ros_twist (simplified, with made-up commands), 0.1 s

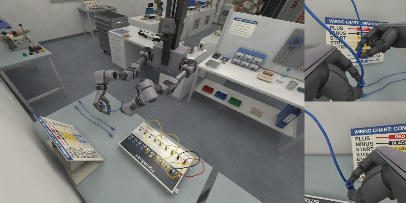R 790 -63 302, 6 70 -71, 95 -26 -18, 2, tips 13 33 124, 21 56 126, 5 45 66, -12 42 59, -27 39 54. L 713 0 303, -28 -65 -71, -96 23 17, 2, tips 13 -34 124, 21 -57 126, 5 -44 67, -12 -42 59, -28 -39 53. Base. Camera 1173 416 936, -66 -31 -68, -48 87 6

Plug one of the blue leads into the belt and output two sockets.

right_twist: {linear: {x: 0.000, y: 0.000, z: 0.000}, angular: {x: 0.00, y: 0.00, z: 0.00}}
right_gripper: {position: 0.000}
right_thumb: {thumb_x: 0.000, thumb_y: 0.000, thumb_z: 0.000}
right_index: {index_x: 0.000, index_y: 0.000, index_z: 0.000}
right_middle: {middle_x: 0.000, middle_y: 0.000, middle_z: 0.000}
right_ring: {ring_x: 0.000, ring_y: 0.000, ring_z: 0.000}
right_little: {little_x: 0.000, little_y: 0.000, little_z: 0.000}
left_twist: {linear: {x: 0.000, y: 0.000, z: 0.000}, angular: {x: 0.00, y: 0.00, z: 0.00}}
left_gripper: {position: 0.000}
left_thumb: {thumb_x: 0.000, thumb_y: 0.000, thumb_z: 0.000}
left_index: {index_x: 0.000, index_y: 0.000, index_z: 0.000}
left_middle: {middle_x: 0.000, middle_y: 0.000, middle_z: 0.000}
left_ring: {ring_x: 0.000, ring_y: 0.000, ring_z: 0.000}
left_little: {little_x: 0.000, little_y: 0.000, little_z: 0.000}
cmd_vel: {linear: {x: 0.117, y: 0.162}, angular: {z: 0.17}}
